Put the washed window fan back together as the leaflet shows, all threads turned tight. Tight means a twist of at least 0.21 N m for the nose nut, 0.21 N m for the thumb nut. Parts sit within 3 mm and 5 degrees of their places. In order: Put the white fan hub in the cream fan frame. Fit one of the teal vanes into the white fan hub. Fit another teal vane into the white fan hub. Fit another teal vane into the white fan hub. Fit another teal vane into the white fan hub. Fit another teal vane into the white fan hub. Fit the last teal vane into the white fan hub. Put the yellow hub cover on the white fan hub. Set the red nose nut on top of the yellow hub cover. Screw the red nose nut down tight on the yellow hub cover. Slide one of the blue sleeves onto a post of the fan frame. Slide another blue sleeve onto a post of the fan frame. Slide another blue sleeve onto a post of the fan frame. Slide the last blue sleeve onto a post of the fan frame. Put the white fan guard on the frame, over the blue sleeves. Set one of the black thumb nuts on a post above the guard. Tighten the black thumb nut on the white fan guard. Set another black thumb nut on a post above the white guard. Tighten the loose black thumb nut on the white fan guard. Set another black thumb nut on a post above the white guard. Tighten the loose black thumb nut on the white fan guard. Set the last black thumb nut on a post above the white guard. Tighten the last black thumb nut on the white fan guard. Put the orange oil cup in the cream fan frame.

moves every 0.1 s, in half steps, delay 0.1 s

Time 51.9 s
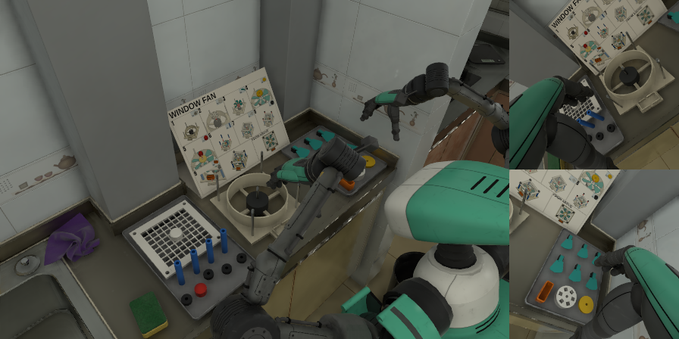C543 R592666472500600500442500581096t515488623i521606624m504606625r487607622l472604602e679662455 L527660397500600500559500419096t515512623i521394624m504394625r487393622l472396602e497655318

hold
R528494489
R569484473
R602482463
R611488460
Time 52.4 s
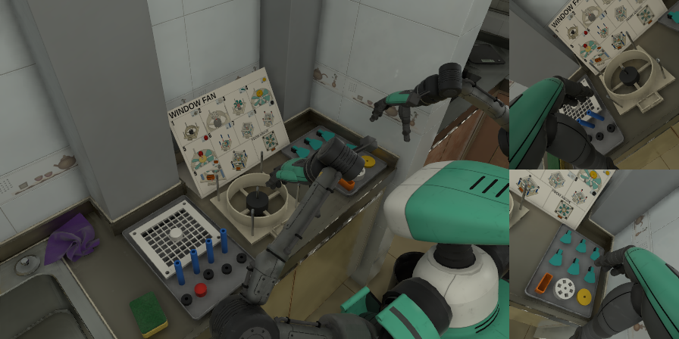C543 R604664467500600500442500581096t515488623i521606624m504606625r487607622l472604602e688665452 L527660397500600500558500419096t515512623i521394624m504394625r487393622l472396602e497655318

R609502459
R607514459
R605524460
R605534460
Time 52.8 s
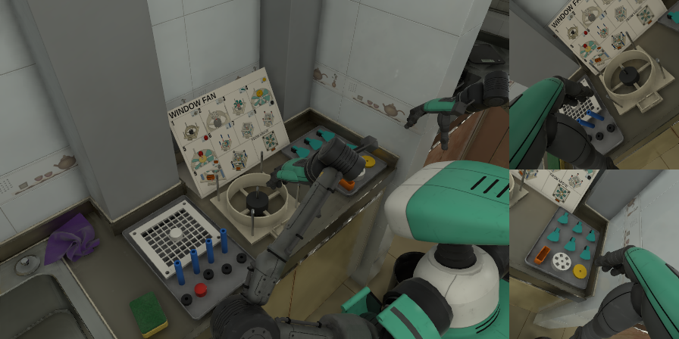C543 R626667459499600500442499581096t515488623i521606624m504606625r487607622l472604602e704676442 L527660397500600500559500419096t515512623i521394624m504394625r487393622l472396602e497655318

R601542461
R598550464
R572540474499500498500e548554423
R531520486
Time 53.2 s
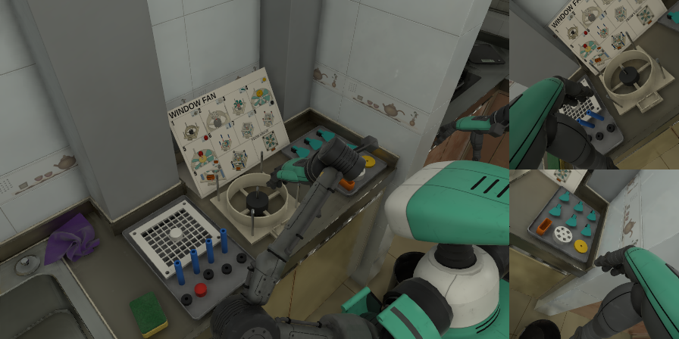C543 R644675452499600500442500581096t515488623i521606624m504606625r487607622l472604602e714688430 L527660397500600500558500419096t515512623i521394624m504394625r487393622l472396602e497655318

hold
R498502501
hold
B502501504
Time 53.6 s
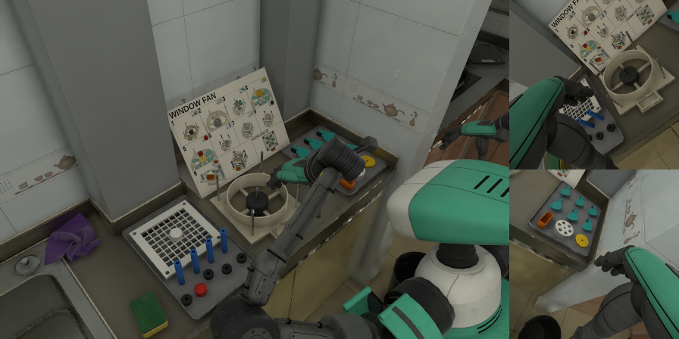C543 R646677451500600500442500581096t515488623i521606624m504606625r487607622l472604602e717691425 L527660397500600500559500419096t515512623i521394624m504394625r487393622l472396602e497654317

B508505515
B517509530
L492502500 B525514544
B530518556
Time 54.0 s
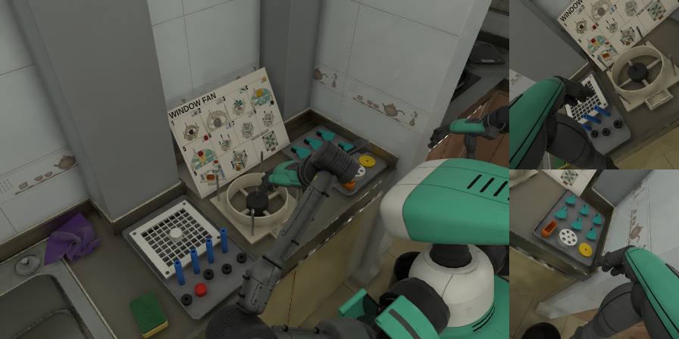C543 R631677455500600500435500576096t515488623i521606624m504606625r487607622l472604602e704691435 L517659392500600500565500424096t515512623i521394624m504394625r487393622l472396602e492654310

B534521563
B536522567
B536522568
B534521565
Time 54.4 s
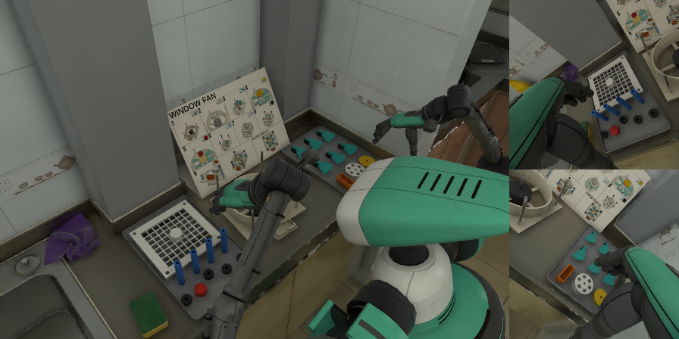C543 R596677460500600500423500564096t515488623i521606624m504606625r487607622l472604602e677690450 L494659379500600500577500436096t515512623i521394624m504394625r487393622l472396602e485654297

B530518557
B525515546
B518511533
B510506518
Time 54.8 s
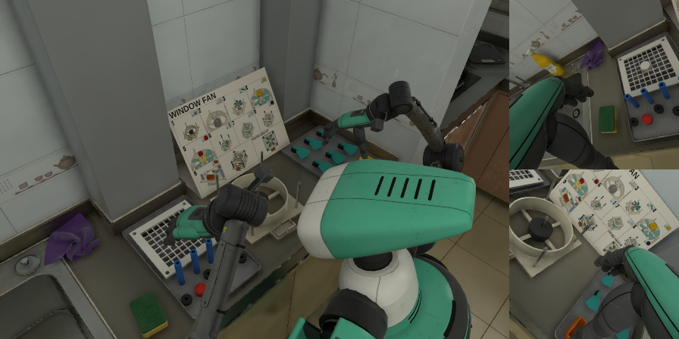C543 R563677460500600500414501551096t515488623i521606624m504606625r487607622l472604602e642690463 L475660363500600500586500449096t515512623i521394624m504394625r487393622l472396602e480654279

hold
hold
hold
hold
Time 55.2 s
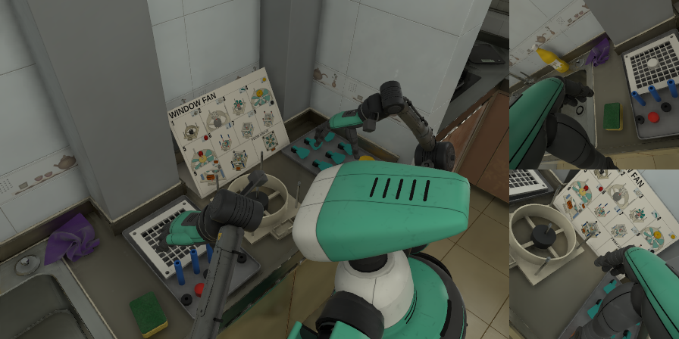C543 R561677459500600500413500550096t515488623i521606624m504606625r487607622l472604602e636690464 L474659361500600500587500450096t515512623i521394624m504394625r487393622l472396602e479654276

hold
hold
hold
hold
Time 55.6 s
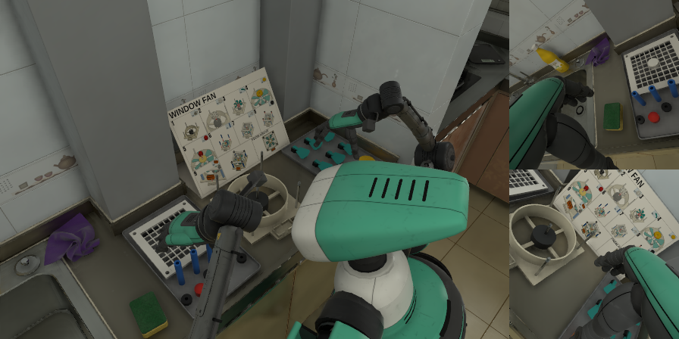C543 R560677459500600500413500550096t515488623i521606624m504606625r487607622l472604602e636690464 L474660361500600500587500450096t515512623i521394624m504394625r487393622l472396602e479654276

R502496499e504494499 L502496499
R501486498e517478488 L501484498e492498509
R503472497501500502500e529456479 L505470496501500502500e487490512
R503460497e534440475 L505460496e491476511
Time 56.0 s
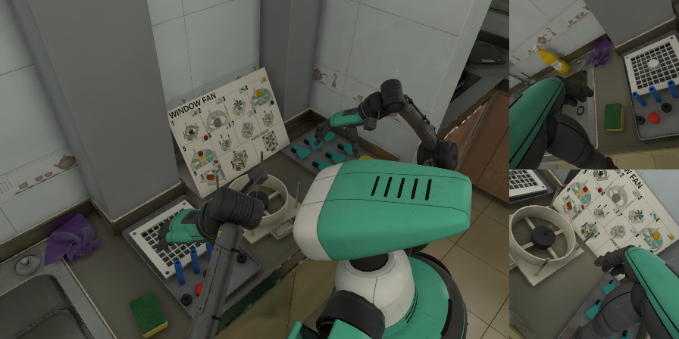C543 R560675459500600500413500550096t515488623i521606624m504606625r487607622l472604602e637688464 L474657360500600500587500450096t515512623i521394624m504394625r487393622l472396602e479654276

R506448498e538426474 L506448498e500460506
R504444499e533422478 L504444499500500500500e501460510
R500450500e521434485 L500450500e501466510
R498462501e512450492 L496462501e500474508
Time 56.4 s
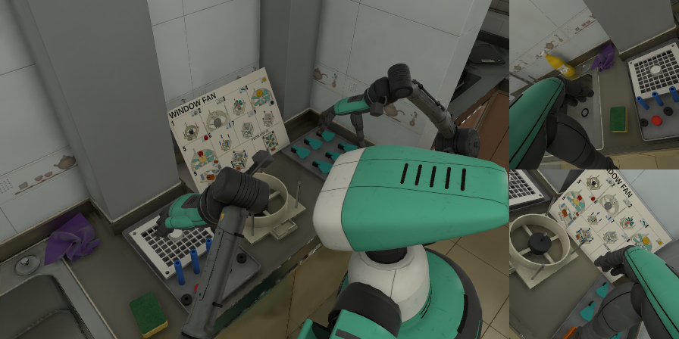C543 R561663459499600500413499550096t515488623i521606624m504606625r487607622l472604602e644674459 L475646360499600501587502450096t515512623i521394624m504394625r487393622l472396602e478647279

R498468501e514458492 L498470501e501474504
R499466498e517454488 L500468500e504470499
R501466498e516452491 L502464499e504470501
R502466499e516452491 L502466499e504468501
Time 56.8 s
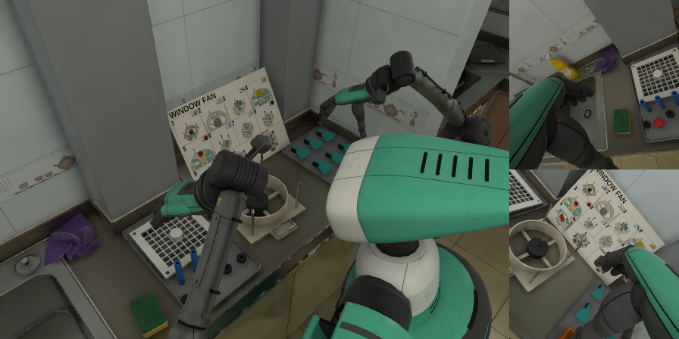C543 R561655458499600500413499550096t515488623i521606624m504606625r487607622l472604602e647660457 L475637360499600501587501450096t515512623i521394624m504394625r487393622l472396602e479639280

R498458501e518444490 L500460500e507464502
R498464501e516446489 L498464501e504466501
R500466500e514450492 L498466501e505470503
R500464500e514448492 L498464501e505468503
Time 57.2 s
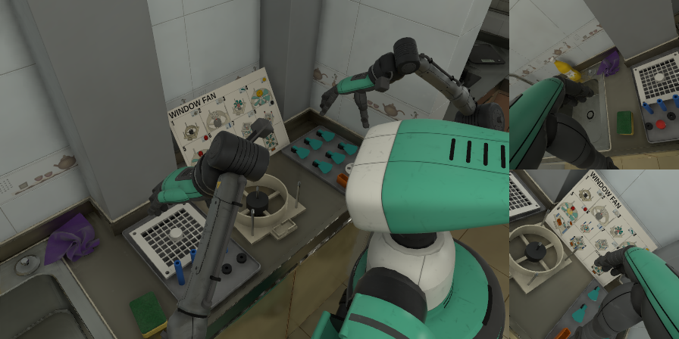C543 R561647459499600500413499550096t515488623i521606624m504606625r487607622l472604602e650649455 L475630360499600501587501450096t515512623i521394624m504394625r487393622l472396602e480632280

R500458500e512442492 L500460500e506466505
R498460501e512442492 L500460500e504468505
R498462501e512442492 L498462501e502470508
R498464501e516440489 L497466503e502472508
